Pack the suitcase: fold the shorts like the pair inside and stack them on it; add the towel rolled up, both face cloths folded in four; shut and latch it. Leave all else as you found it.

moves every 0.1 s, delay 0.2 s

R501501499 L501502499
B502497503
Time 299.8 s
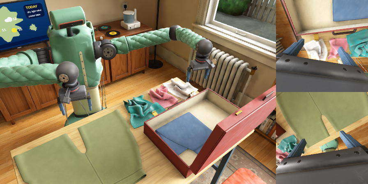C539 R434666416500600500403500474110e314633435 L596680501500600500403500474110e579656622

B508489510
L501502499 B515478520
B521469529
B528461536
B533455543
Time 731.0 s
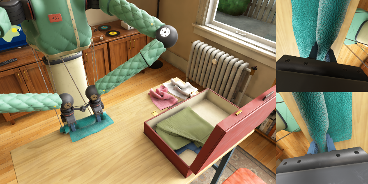C539 R409732446500600500548500412025e317620385 L443732465500600500452500588024e545612497

hold
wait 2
R501502500500500500506
hold
R501501499500500500504 L501501500
hold
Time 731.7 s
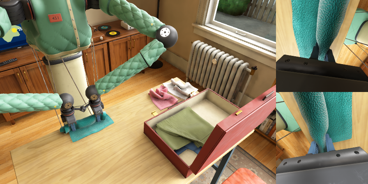C539 R409732446500600500548500412022e318620385 L443732465500600500452500588018e545612497

hold
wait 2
R502495500500500500507 L502496499
R502487500 L502488499
R502478499 L503479500
R502474499500499501505 L503474501
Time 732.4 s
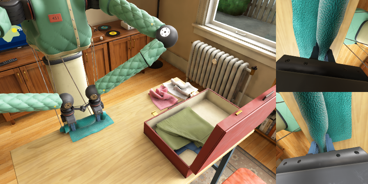C539 R409730446500600500548500412021e317618385 L443730465500600500452500588017e545610498

R504471499500498501500 L504472500500498500500e508478503
R505472498500497500500 L504472499500496500500e507477502
R507471496500495500500 L505472499500495500500
R509471495500494500500e500478495 L506471499500495500500
R511472494500494500500e503477495 L507472499500494500500
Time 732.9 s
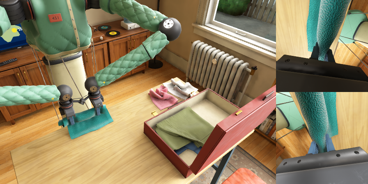C539 R410715446500600500551500414022e315610383 L444715465500600500449500586017e549599500

R512473492500494501500 L508473499500494500500
R513474491500494501500 L507474499501494501500
R514474491500493500500 L508474499501494501500
R515474491500493500500 L508475500500493500500
R515475491500493500500 L508474499500493500500e506480508
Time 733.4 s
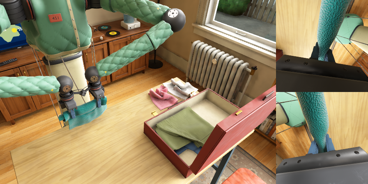C539 R416699442500600500560500420022e318599380 L448699464500600500440500580017e554590505

R515476491500492500500 L508477499500492500500e505481507
R517476490500491500500e507479497 L508477499500490500500
R518478491500490500500e509478497 L508478499500489500500
R519478491500489500500 L509478499500488500500
R520479490500488501500 L508479500501488500500
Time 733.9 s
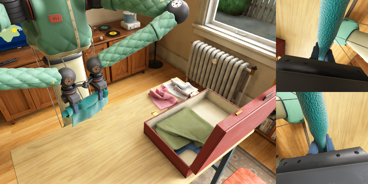C539 R424684437500600500572500430022e323588379 L451685464500600499428500569017e558581511

R521480491500488500500 L508480499501489500500
R522480490500488500500 L509480498500488500500
R522481490500489500500 L509481499500488500500
R525480489500488500508 L509481499500488500500
R524483490500489500500 L509483499500489500500
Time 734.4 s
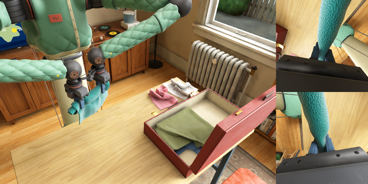C539 R435672432500600500586500448020e330580377 L455672464500600500414500552017e561575517

R520487492500491500500 L507486499500491501500e502488508
R515491493499493500500 L505491499500493501500
R509496496 L503496499500496500500
hold
hold
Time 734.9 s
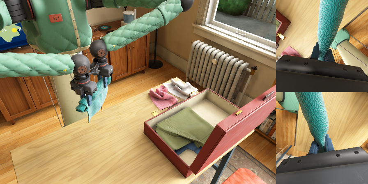C539 R445664428500600499593500464020e336576377 L459664464500600499407500537017e563571521

hold
hold
hold
hold
hold
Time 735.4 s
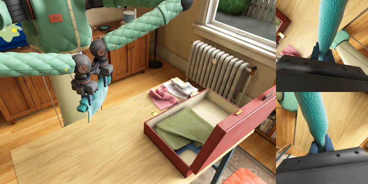C539 R445664428500600499593500464020e336576377 L459664464500600500407500536017e563571521

hold
hold
hold
hold
R501501499
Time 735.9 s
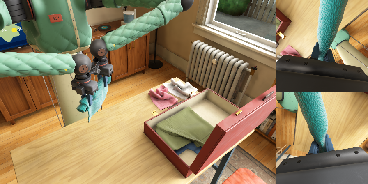C539 R445664428500600499593500464020e336576377 L459664464500600499407500536017e563571521

hold
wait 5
B500503500
B500510500
B500519500
B500527500
